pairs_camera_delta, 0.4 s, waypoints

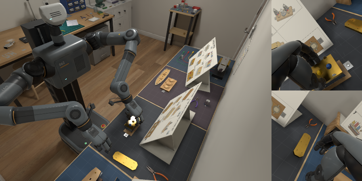R -167 265 773, -2 72 69, 83 40 -39, 60, tips 17 9 124, 27 85 125, 6 85 125, -13 40 66. L -14 180 941, -4 72 69, -82 -42 39, 41, tips 17 -18 123, 26 -74 124, 6 -77 124, -13 -41 60. Base. Camera 1658, 3 -72 -70

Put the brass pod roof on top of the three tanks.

R: position x=+1 y=+1 z=+0 grip=-1 thumb thumb_x=+0 thumb_y=+0 thumb_z=+0 index index_x=+0 index_y=+0 index_z=+0 middle middle_x=+0 middle_y=-1 middle_z=+1 ring ring_x=+0 ring_y=+0 ring_z=+0 | L: position x=+0 y=+1 z=+2 rotation rx=+0.2 ry=-0.1 rz=+0.1 grip=+23 thumb thumb_x=+0 thumb_y=+13 thumb_z=+0 index index_x=+1 index_y=-12 index_z=+1 middle middle_x=+0 middle_y=-8 middle_z=+1 ring ring_x=+0 ring_y=+0 ring_z=+6 | base forward=+0 left=+0 turn_left=+0.0
